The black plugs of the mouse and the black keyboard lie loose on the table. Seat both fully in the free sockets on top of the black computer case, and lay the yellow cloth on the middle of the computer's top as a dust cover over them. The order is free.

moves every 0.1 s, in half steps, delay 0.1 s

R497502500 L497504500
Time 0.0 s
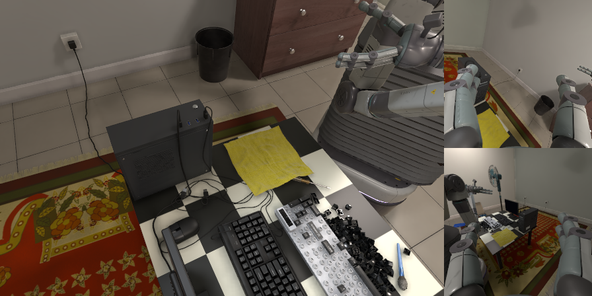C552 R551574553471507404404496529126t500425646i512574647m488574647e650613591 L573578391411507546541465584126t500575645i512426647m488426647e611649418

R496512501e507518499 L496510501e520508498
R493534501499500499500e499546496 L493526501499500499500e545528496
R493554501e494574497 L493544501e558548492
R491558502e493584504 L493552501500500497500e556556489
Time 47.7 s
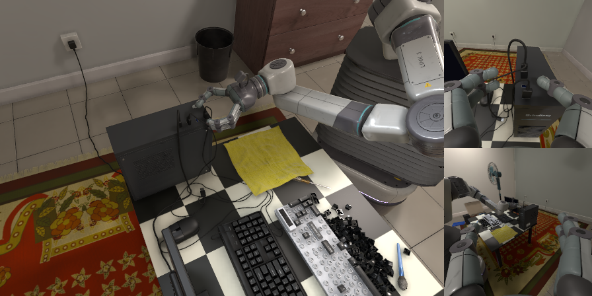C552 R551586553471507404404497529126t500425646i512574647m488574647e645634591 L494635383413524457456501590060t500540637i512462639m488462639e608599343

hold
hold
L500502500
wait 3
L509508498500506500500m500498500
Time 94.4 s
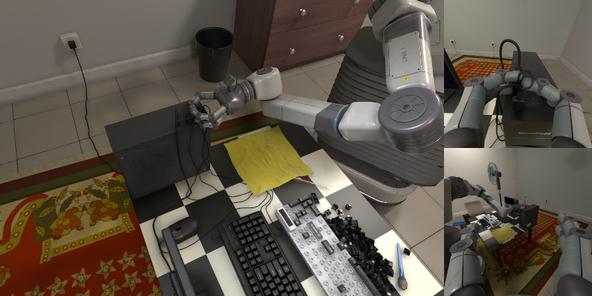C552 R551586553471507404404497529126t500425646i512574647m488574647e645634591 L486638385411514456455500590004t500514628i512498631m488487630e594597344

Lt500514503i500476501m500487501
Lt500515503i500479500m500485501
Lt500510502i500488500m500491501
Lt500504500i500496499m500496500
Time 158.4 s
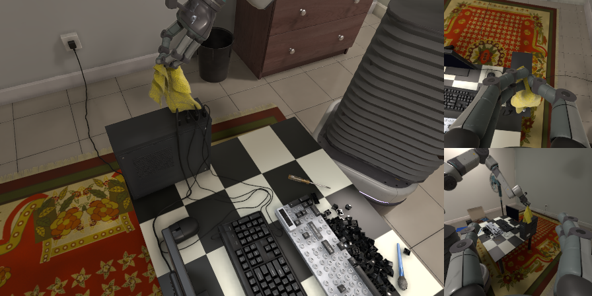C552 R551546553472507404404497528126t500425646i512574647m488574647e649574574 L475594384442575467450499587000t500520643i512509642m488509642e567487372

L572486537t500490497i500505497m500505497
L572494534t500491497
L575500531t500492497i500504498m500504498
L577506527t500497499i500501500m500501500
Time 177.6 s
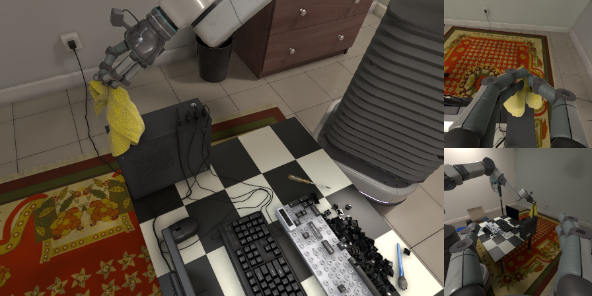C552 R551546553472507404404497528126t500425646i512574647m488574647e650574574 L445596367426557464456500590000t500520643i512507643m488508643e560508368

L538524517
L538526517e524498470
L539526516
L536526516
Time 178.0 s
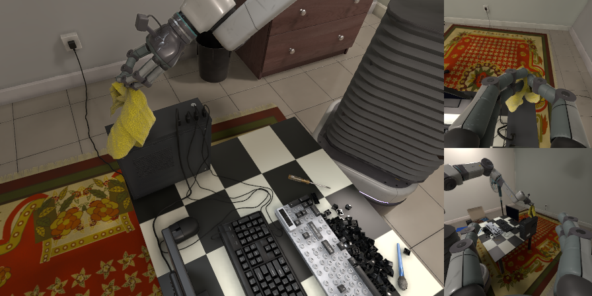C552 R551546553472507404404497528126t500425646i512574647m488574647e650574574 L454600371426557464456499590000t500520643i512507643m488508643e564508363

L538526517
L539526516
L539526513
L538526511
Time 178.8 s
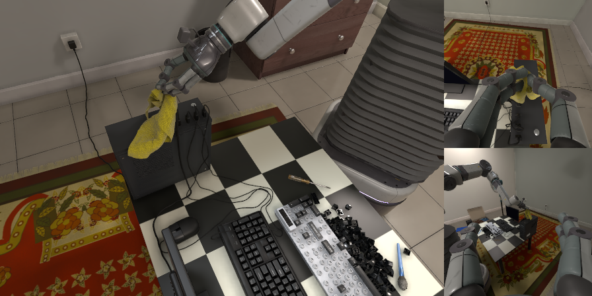C552 R551546553472507404404497528126t500425646i512574647m488574647e649574574 L473609377427559465456499590000t500520643i512507643m488508643e568510357

L539532510502500496500
L536530510502500496500
L538534509
L536534510501500499500
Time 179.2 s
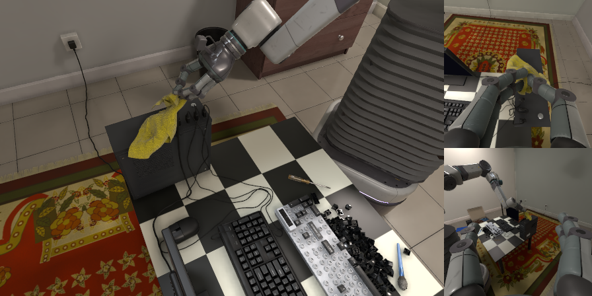C552 R551546553472507404404497528126t500425646i512574647m488574647e649574574 L482614379429561465456500590000t500520643i512507643m488508643e569510356

L531534510
L528532510
L515522505
hold
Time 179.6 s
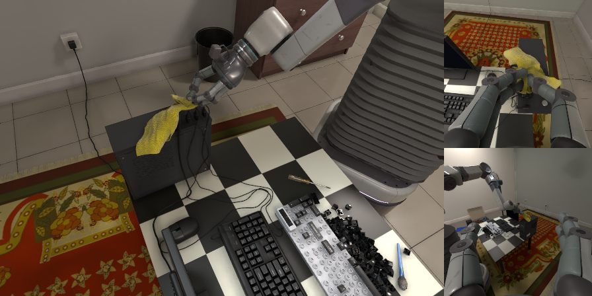C552 R551546553472507404404497528126t500425646i512574647m488574647e649574574 L489620380429561465456499590000t500520643i512507643m488508643e570514354

hold
hold
hold
L497506503
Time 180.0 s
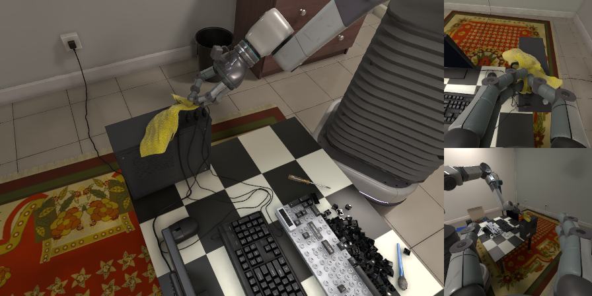C552 R551546553472507404404497528126t500425646i512574647m488574647e649574574 L489620380429561465456499590000t500520643i512507643m488508643e570514354

hold
hold
L496506501
hold
hold
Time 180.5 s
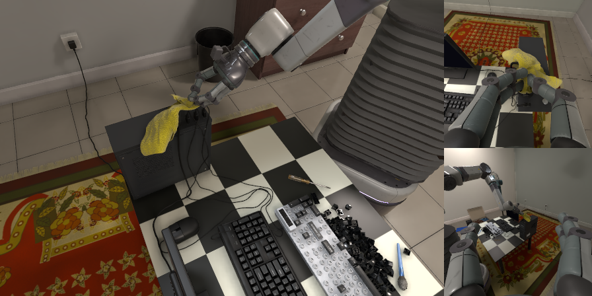C552 R551546553472507404404497528126t500425646i512574647m488574647e649574574 L489620380429561465456499590000t500520643i512507643m488508643e570514354

hold
L501480504502500496500
L505452506503500492500
L508428506505500490500t500495498i500503499m500503498
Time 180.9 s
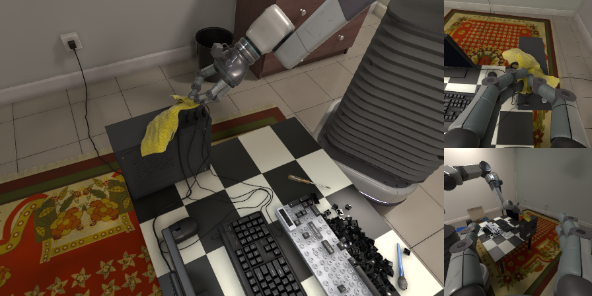C552 R551546553472507404404497528126t500425646i512574647m488574647e649574574 L490617381430563466456499590000t500520643i512507643m488508643e570512355

L513420505503498489500t500496499i500502499m500502499e528380534
L522418507503498489500
L535426508503498489500
L555450509503500492500
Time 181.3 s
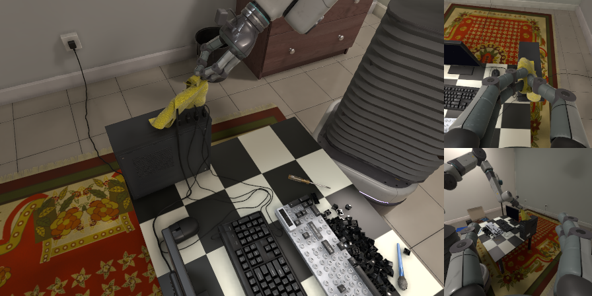C552 R551546553472507404404497528126t500425646i512574647m488574647e649574574 L494600382435569468455500590000t500520644i512508643m488508643e574490361

L573472511503500494500
L583492513
L584504515t500493497i500504498m500504498
L577524513t500491496i500506497m500506497
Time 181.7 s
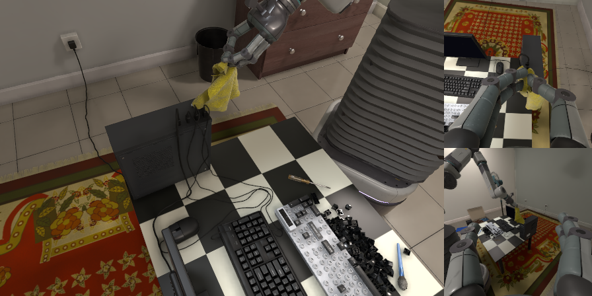C552 R551546553472507404404497528126t500425646i512574647m488574647e649574574 L511594385437571469455500589000t500520644i512508643m488508643e584477364

L568544508500500497500t500492497i500505497m500505497
L545568502503500494500t500496499i500502499m500501499e484538477
L526584495503500494500e473560471
L514592492502498493500e469570472
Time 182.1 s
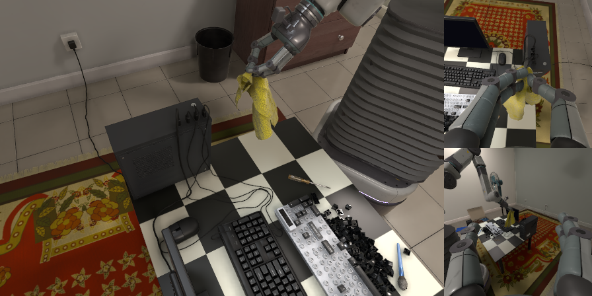C552 R551546553472507404404497528126t500425646i512574647m488574647e649574574 L524604386438573470455500589000t500520644i512508643m488508643e583480360

L512594492502500493500m500502499
L509592495503500494500
L509592495503500494500
L506594495
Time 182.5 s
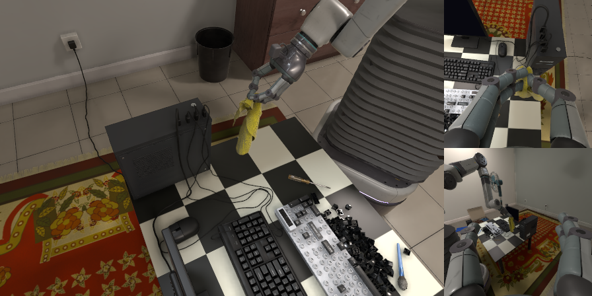C552 R551546553472507404404497528126t500425646i512574647m488574647e649574574 L527623385442576470455500589000t500520644i512508643m488507643e576498354

L500594494503500497500
L495592494
L493592495
L493588495t500495498m500503499
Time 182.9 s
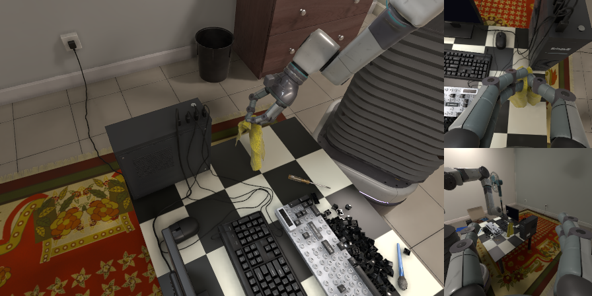C552 R551546553471507404404497528126t500425646i512574647m488574647e649574574 L527643384443577471455500589000t500520644i512508643m488507643e576519348

L494578500t500496498m500502499
L512556508
L533538518
L543532523
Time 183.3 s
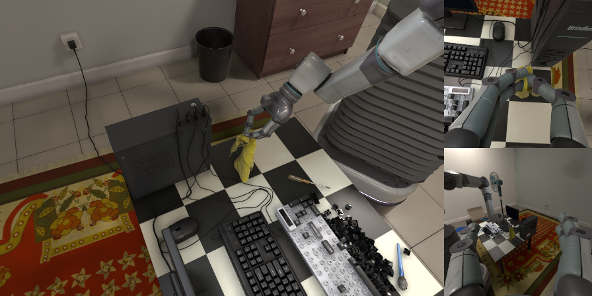C552 R551546553472507404404497528126t500425646i512574647m488574647e649574574 L529657384443577471455500589000t500520643i512508643m488508643e581539344

L547534524
L544532522
L544532522500500497500
L543534523502500496500
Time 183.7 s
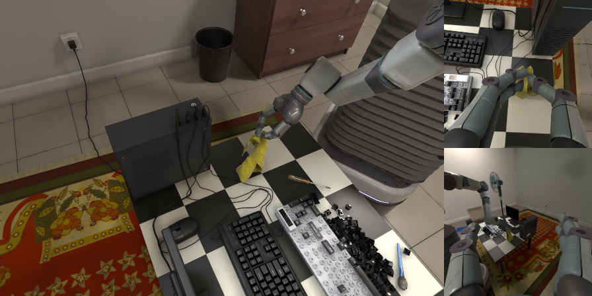C552 R551546553472507404404497528126t500425646i512574647m488574647e649574574 L539663389443577471455500589000t500520643i512508643m488508643e585548344

L543536523503500494500
L542536521503500494500
L540536520503500494500
L540540520503500494500
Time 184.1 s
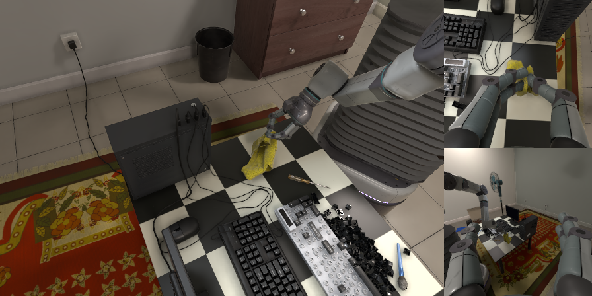C552 R551546553472507404404497528126t500425646i512574647m488574647e649574574 L549670394446580473455500589000t500520643i512508643m488508643e589556344

L540540520503500494500
L539542521503500494500
L537544520
L535546517
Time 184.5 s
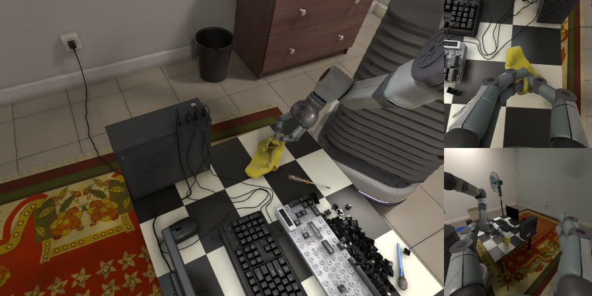C552 R551546553472507404404497528126t500425646i512574647m488574647e649574574 L557678399449582474455500589000t500520643i512508643m488508643e594565345

L535548517
L532548517
L531552515
L524554514
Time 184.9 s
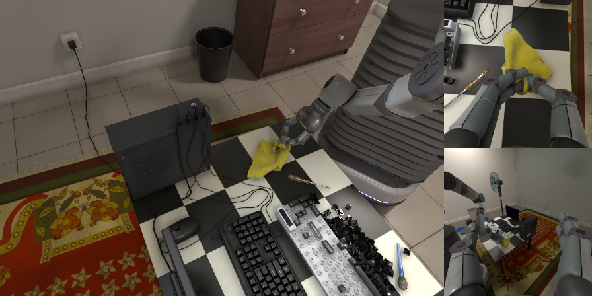C552 R551546553472507404404497528126t500425646i512574647m488574647e649574574 L565687402449582474455500589000t500520643i512508643m488508643e600574348

L518556511
L512554508
L507548505
L501530501
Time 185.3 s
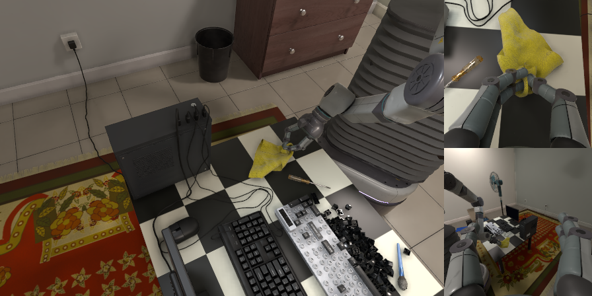C552 R551546553472507404404497528126t500425646i512574647m488574647e649574574 L569698404449582474455500589000t500520643i512508643m488508643e604583353

L500512500
hold
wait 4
L500502497
hold
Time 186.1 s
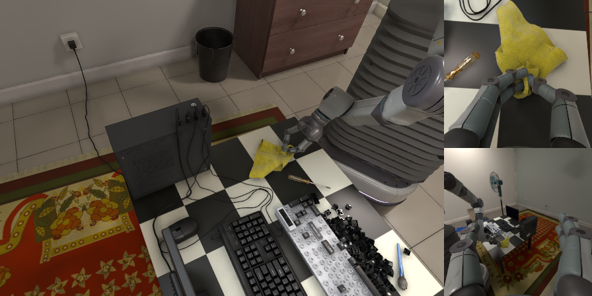C552 R551546553472507404404497528126t500425646i512574647m488574647e649574574 L569701405449582474455500589000t500520643i512508643m488508643e605585355

hold
hold
Lt500499500i500496502m500496502
Lt500515503i500471507m500471507
Lt500532503i500450507m500451507
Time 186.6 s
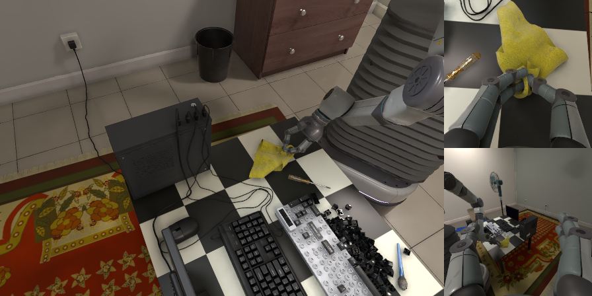C552 R551546553472507404404497528126t500425646i512574647m488574647e649574574 L569700404449582474455500589000t500520643i512507643m488507643e605585355

Lt500537501i500441502m500441502
Lt500527499
Li500474496m500474496
hold
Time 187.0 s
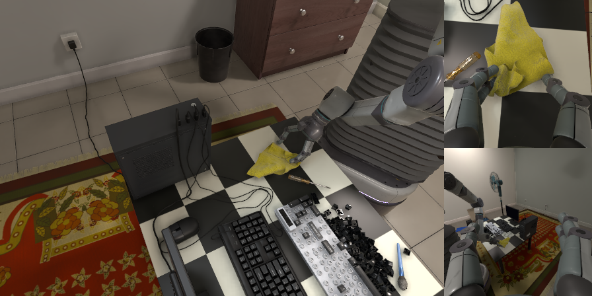C552 R551546553472507404404497528126t500425646i512574647m488574647e649574574 L569700404449582474455500589083t500554646i512453649m488454649e605585355

Lt500502500m500495499
hold
hold
hold
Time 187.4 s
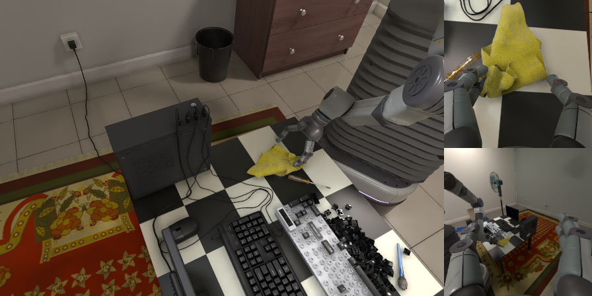C552 R551546553472507404404497528126t500425646i512574647m488574647e649574574 L569700404449582474455500589099t500559645i512442647m488443647e605585355

L499502499
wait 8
L500490500
L501466501
L496446501
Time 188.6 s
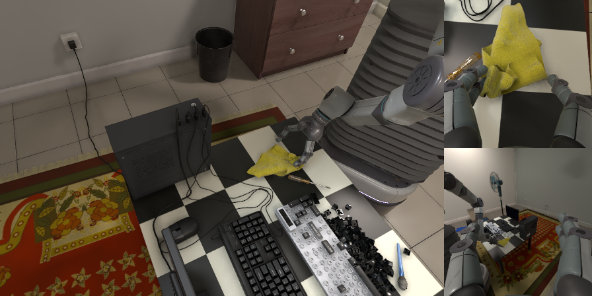C552 R551546553472507404404497528126t500425646i512574647m488574647e649574574 L569699404449582474455500589100t500559645i512442647m488442647e605584354

L486440499
L470444497
L456452494
L444462492499502499500
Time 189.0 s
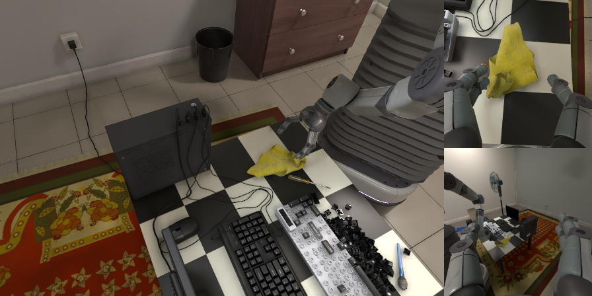C552 R551546553472507404404497528126t500425646i512574647m488574647e649574574 L567687404449582474455500589100t500559645i512442647m488442647e601576349

L440472491
L440476491
L449482492
L463488496
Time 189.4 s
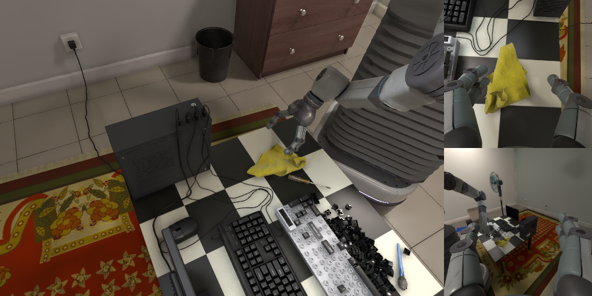C552 R551546553472507404404497528126t500425646i512574647m488574647e649574574 L555679402449582474455501590100t500559645i512442647m488442647e595569347

hold
hold
hold
hold
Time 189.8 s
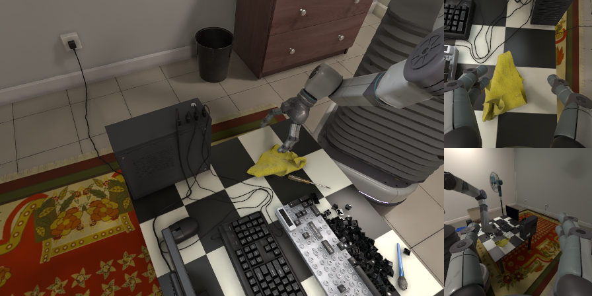C552 R551546553472507404404497528126t500425646i512574647m488574647e649574574 L550677402449582474455501590100t500559645i512442647m488442647e593567347

L505518490497500497500t500494500i500503500m500502500
L509534483496500493500t500488500i500509500m500508500
L511542479496498493500t500486500i500512500m500511500
L511544479496498493500t500491500i500512500m500511500
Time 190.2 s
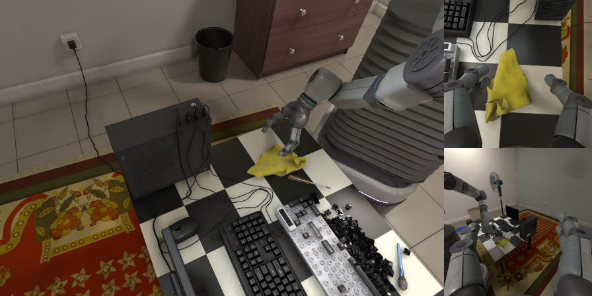C552 R551546553472507404404497528126t500425646i512574647m488574647e649574574 L552681400452583473455504589088t500552645i512447646m488446647e594569348

L511544482496498493500i500512500m500511500
L508544485496500493500t500498500i500512500m500512500
L505546487496500496500t500496500i500505500m500511500
L505546490497500497500t500494500i500505500m500505500
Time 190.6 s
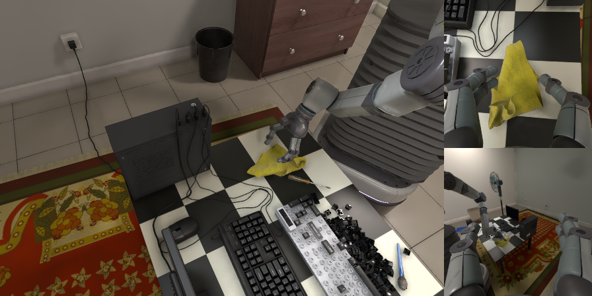C552 R551546553472507404404497528126t500425646i512574647m488574647e649574574 L554690396456584470455508589068t500546645i512461646m488460647e596573350

L503544494t500492500i500504500m500504500
L500540497500500497500t500495500
L500526500t500495500
Li500503500m500503500
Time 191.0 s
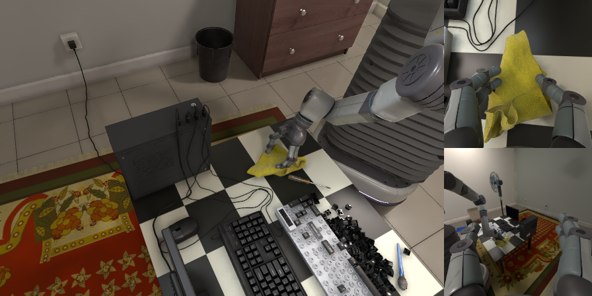C552 R551546553472507404404497528126t500425646i512574647m488574647e649574574 L555699395457585469455510589056t500538645i512465647m488465647e598579353

Lt500491499i500508499m500508499
Lt500499500i500500501m500501500
L497504500i500498500m500499500
Lm500496500
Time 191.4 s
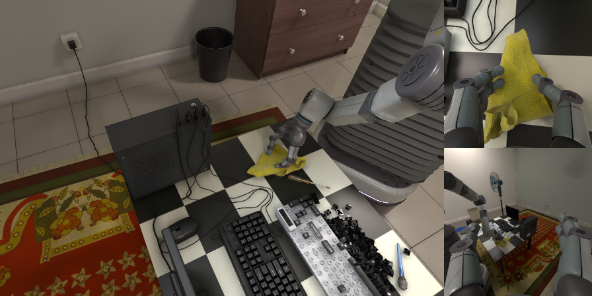C552 R551546553472507404404497528126t500425646i512574647m488574647e649574574 L555699395457585469455510589047t500533645i512468647m488469647e598579353

hold
hold
L500506500
L500508500
L500510500
